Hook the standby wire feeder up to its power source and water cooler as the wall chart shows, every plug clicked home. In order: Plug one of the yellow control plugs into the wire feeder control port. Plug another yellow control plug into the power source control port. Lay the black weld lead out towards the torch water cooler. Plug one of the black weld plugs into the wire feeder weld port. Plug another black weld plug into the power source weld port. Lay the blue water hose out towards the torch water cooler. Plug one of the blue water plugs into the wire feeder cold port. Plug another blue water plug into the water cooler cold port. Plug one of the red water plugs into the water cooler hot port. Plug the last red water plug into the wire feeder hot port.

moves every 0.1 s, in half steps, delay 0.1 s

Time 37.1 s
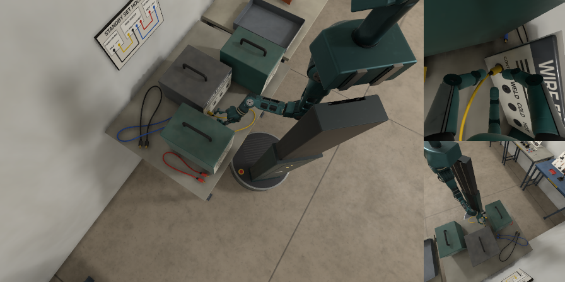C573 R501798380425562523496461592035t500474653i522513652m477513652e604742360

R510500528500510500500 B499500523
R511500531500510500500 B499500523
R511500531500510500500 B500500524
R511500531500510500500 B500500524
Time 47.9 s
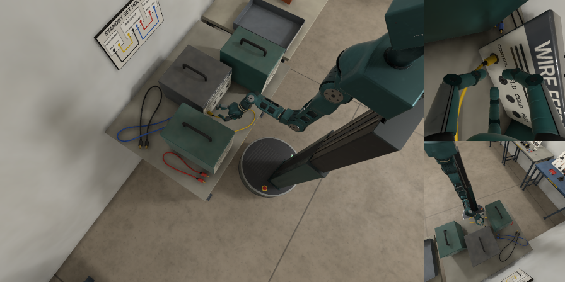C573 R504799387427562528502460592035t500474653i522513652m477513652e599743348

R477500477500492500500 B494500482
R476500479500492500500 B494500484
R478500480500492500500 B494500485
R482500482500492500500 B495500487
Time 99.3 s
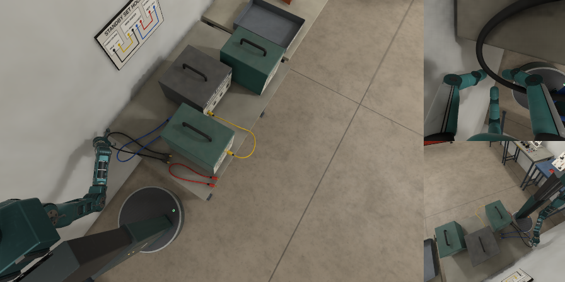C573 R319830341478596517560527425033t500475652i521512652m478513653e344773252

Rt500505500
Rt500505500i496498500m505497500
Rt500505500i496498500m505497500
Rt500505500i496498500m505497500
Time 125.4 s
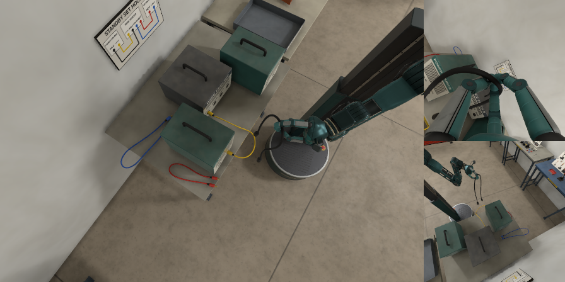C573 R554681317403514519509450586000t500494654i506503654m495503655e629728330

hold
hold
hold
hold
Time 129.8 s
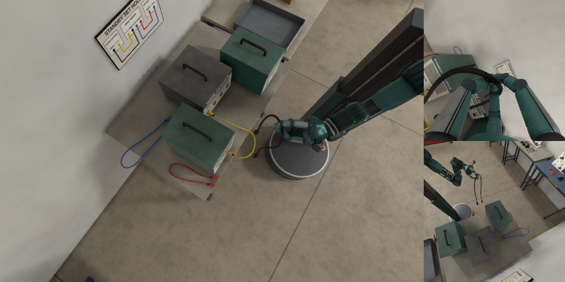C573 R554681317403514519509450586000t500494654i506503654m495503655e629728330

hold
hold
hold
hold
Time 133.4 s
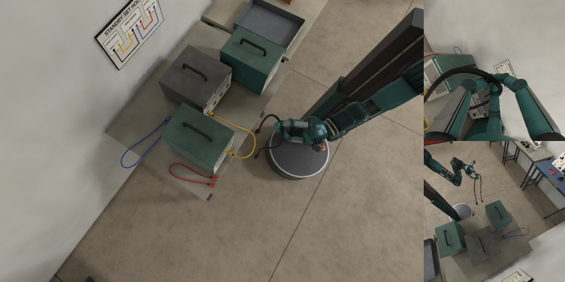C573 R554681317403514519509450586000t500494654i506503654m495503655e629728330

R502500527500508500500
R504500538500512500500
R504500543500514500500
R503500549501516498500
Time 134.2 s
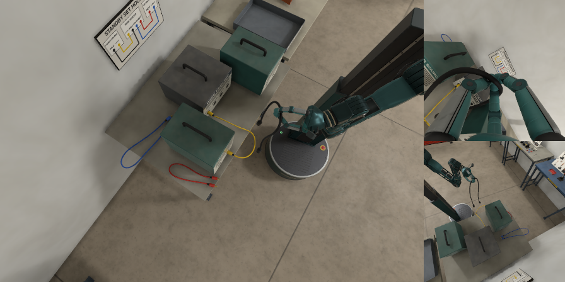C573 R555682335408515537525451583000t500494654i506503654m495503655e628729335

R501504585499526497500
R495504591497528497500
R487506594498526495500
R478508595498522495500
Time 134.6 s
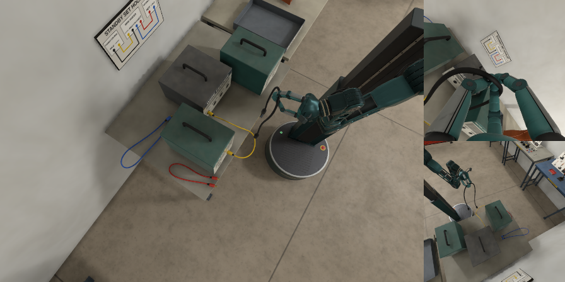C573 R555683353417518553539451578000t500494654i506503654m495503655e625728342

R470510594496518494500
R461512588494514493500
R454514585493512491500
R447516582493510491500
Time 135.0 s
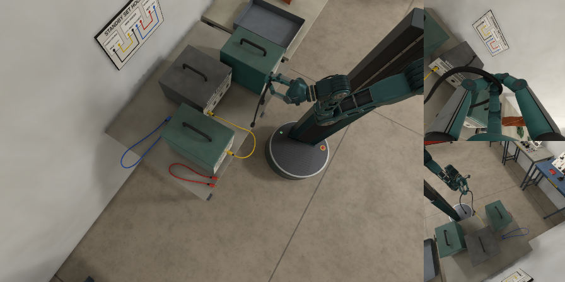C573 R548686373425524562546452574000t500494654i506503654m495503655e620725352

R442516578495508491500
R438518572494506493500
R433518567492504492500
R427518561492502492500
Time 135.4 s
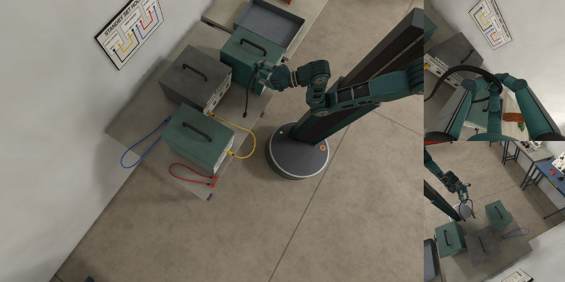C573 R536690389431531565548452574000t500494654i506503654m495503655e615720361

R422518557494502493500
R423518550494502493500
R424518547494500493500
R431516541495500496500
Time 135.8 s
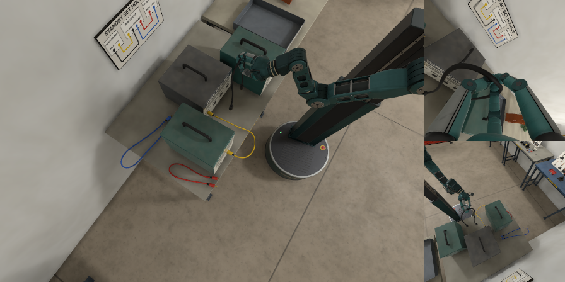C573 R518695402435539565547454575000t500494654i506503654m495503655e608712368

R437514537495500496500
R446510532495500496500
R452508526
R458508522497500497500
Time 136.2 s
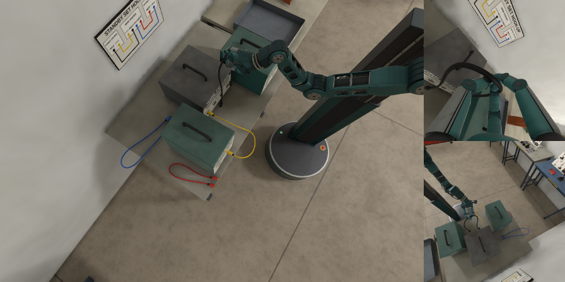C573 R507698409436543564546455576000t500494654i506503654m495503655e603703372

R464506520
R467504517498498499500
R472506514498498499500
R476504512499500497500
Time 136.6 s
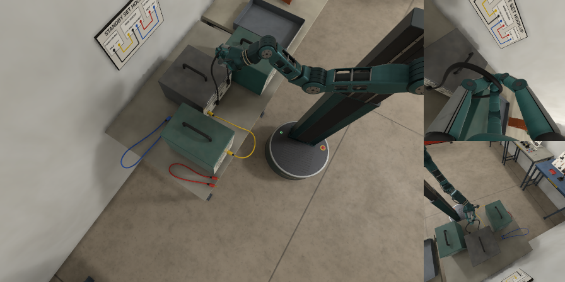C573 R499700413437545563545455577000t500494654i506503654m495503655e600695374

R480502511499500497500
R489500506
hold
hold
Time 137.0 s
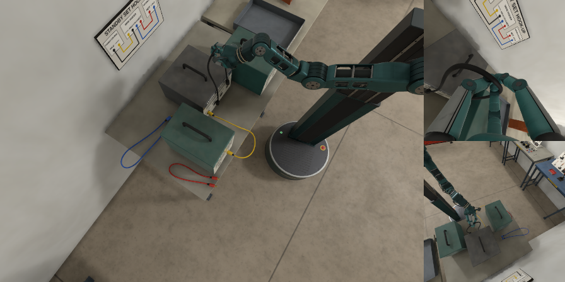C573 R496701415438547563545455578000t500494654i506503654m495503655e598691375

hold
hold
hold
R509524499498496499500
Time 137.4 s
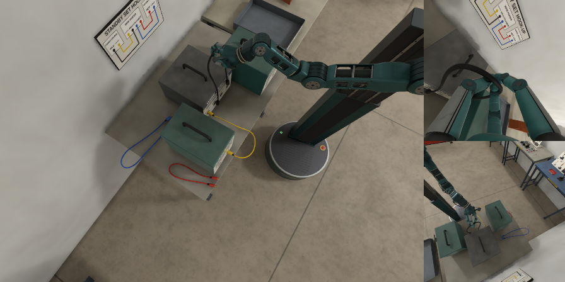C573 R496700415438547563545455578000t500494654i506503654m495503655e598691375

R518548499496494498500
R531570498497490497500
R538572496498488499500
R551576493500488500500
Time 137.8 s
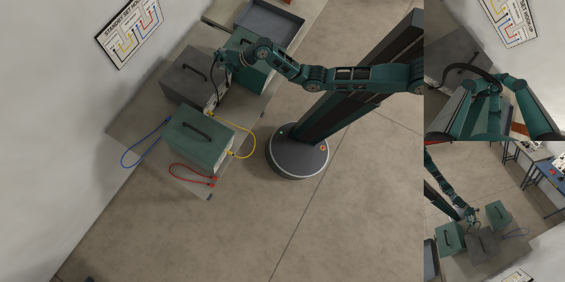C573 R501713414434549557539457581000t500494654i506503653m495503655e604702376

R561572489501488503500
R569568485503486503500
R574564483503484503500
R575560486503486503500
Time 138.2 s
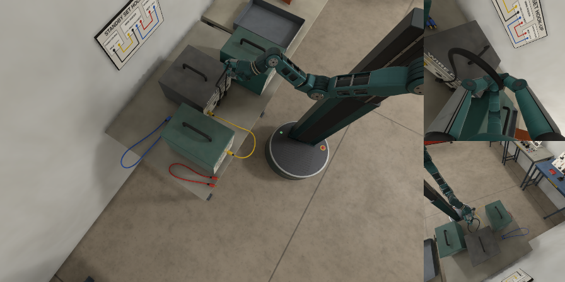C573 R515727411428547551532457584000t500494654i506503654m495503655e618719375

R576560484503486503500
R576562484503486503500
R574562483503484503500
R573560485503484503500
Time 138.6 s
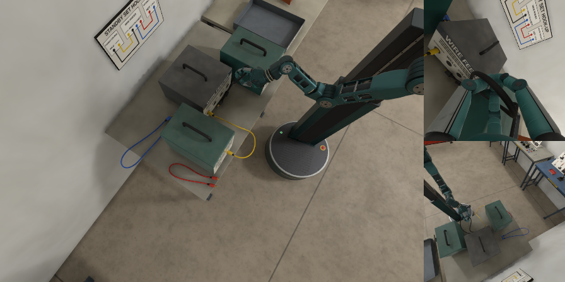C573 R532741407421543543522455587000t500494654i506503654m495503655e635732372

R574560483501484503500
R576560484502482501500
R575558486500482500500
R575558486500480500500
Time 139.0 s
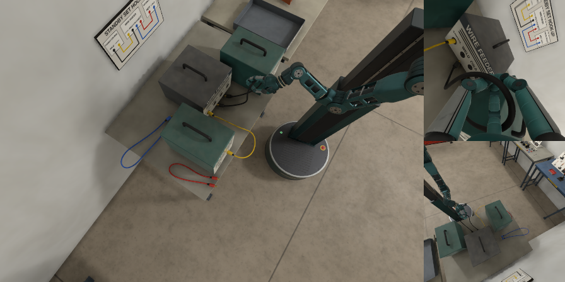C573 R546752404416542534513455588000t500494654i506503654m495503655e650740367

R573560485501480498500
R572562484499482497500
R569564485500482496500
R568568487499484491500
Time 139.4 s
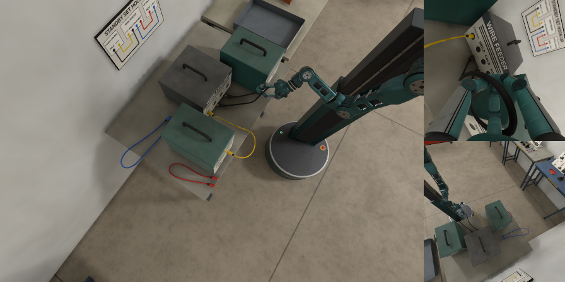C573 R561765401413543522500455589000t500494654i506503654m495503655e662743363

R564570488499484487500
R559572488498486484500
R558574490496486483500
R559576488497486481500
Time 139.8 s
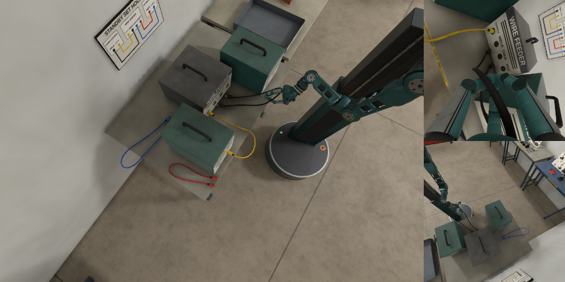C573 R574780398415552512486457589000t500494654i506503654m495503655e667744360

R557574489498488480500
R552576489498488480500
R550578490498486478500
R547582491500484474500
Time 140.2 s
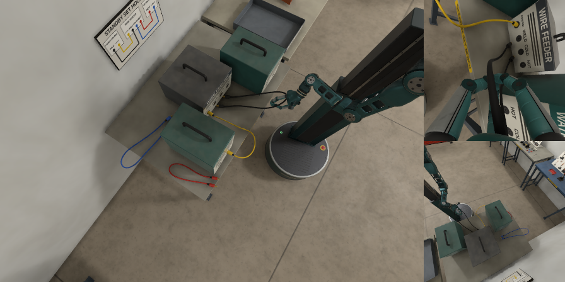C573 R586796395423563503472461588000t500494654i506503654m495503655e668744360

R542582492501484472500
R538584492502486470500
R534586492502486470500
R528588494502488470500
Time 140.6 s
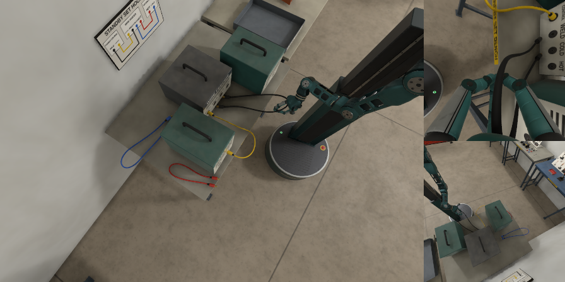C573 R594814393437577496456468584000t500494654i506503654m495503655e665743364

R524586495502488470500
R517578496503490473500
R512566498503494477500
R509552499503496482500
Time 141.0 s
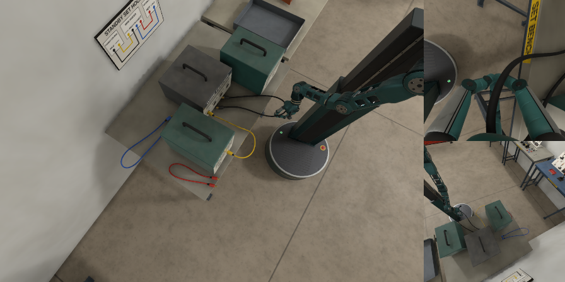C573 R599831392452587493445476580000t500494654i506503654m495503655e656740371

R509540499502496486500
R504522500
R502508501500498496500
hold
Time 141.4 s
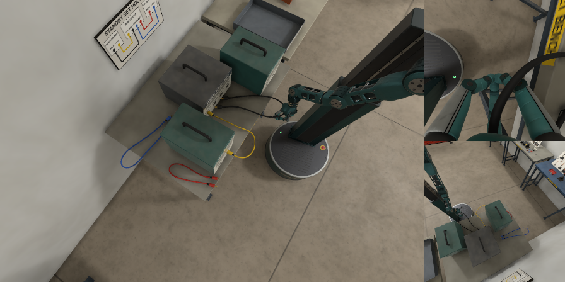C573 R600837392457590493442479579000t500494654i506503654m495503655e650738376

R498500499501500498500
hold
hold
R500498500
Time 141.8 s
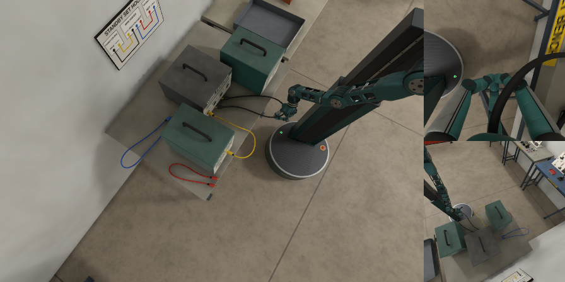C573 R600837392458590494442479579000t500494654i506503654m495503655e650738375

hold
hold
hold
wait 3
R496496483499506497500
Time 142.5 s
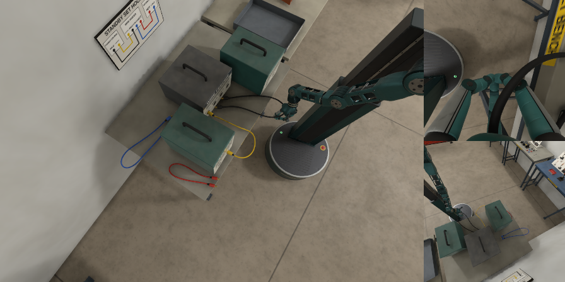C573 R600837392458590493442479579000t500494654i506503654m495503655e651738375

R493492465500514496500
R494490452500520494500
R493488449500522494500
R491490449500524494500
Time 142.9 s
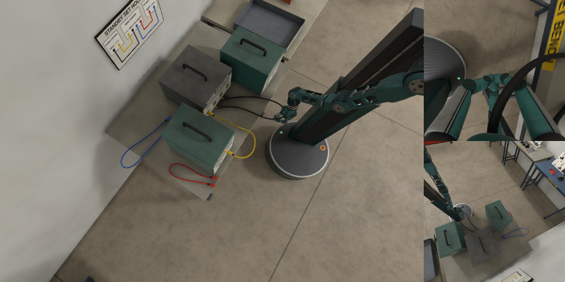C573 R599835385461592498450481584000t500494654i506503654m495503655e656741367

R492492447499528493500
R490494450497528492500
R492496456497526492500
R493498460499522493500
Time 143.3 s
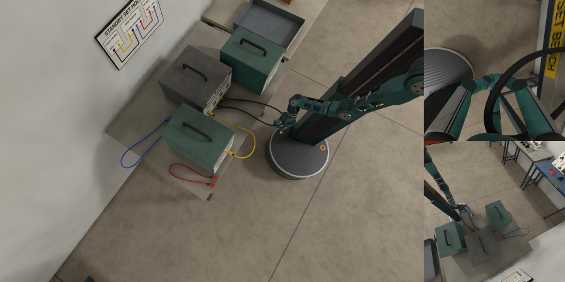C573 R597833374467594505468484593000t500494654i506503654m495503655e660743360

R495500465500520496500
R495498481499512497500
hold
hold
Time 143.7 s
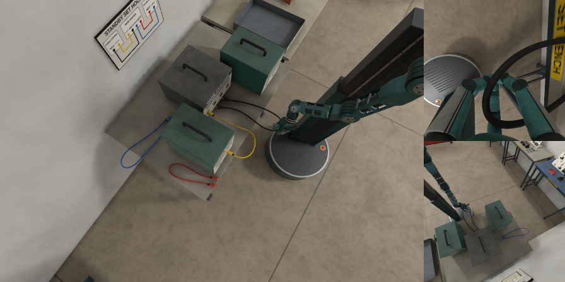C573 R596833369470595508477485596000t500494654i506503654m495503655e662743358

hold
R500500500
hold
hold
hold
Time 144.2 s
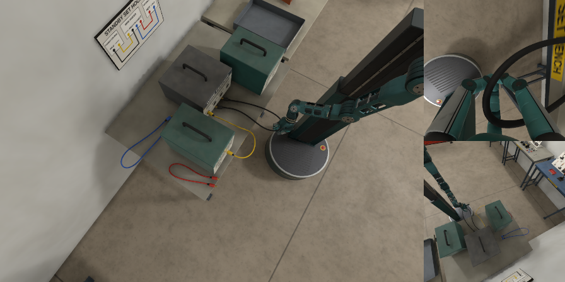C573 R596833369470595507476485596000t500494654i506503654m495503655e662743359

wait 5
R501500498502502501500t500527480i468482470m534480468
R503500497502504501500t500507492i488493488m513492487
R506498496500506500500t500486498i511506498m489506497
R509498495500508500500t500482499i518510499m482511498
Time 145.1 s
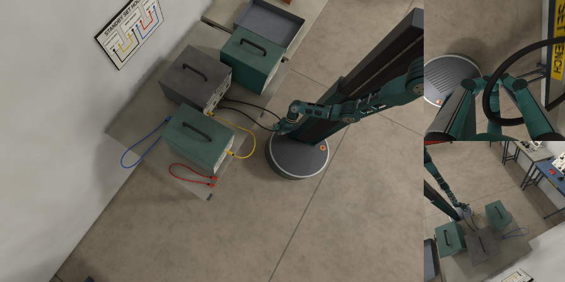C573 R597833369470595509478484596000t500493652i506504652m494503653e663743358

R509498493500510500500t500481502m480512500
R509498493500512500500t500489501m486508501
R509498493500512500500i505503501m495503501
R512498492500512500500
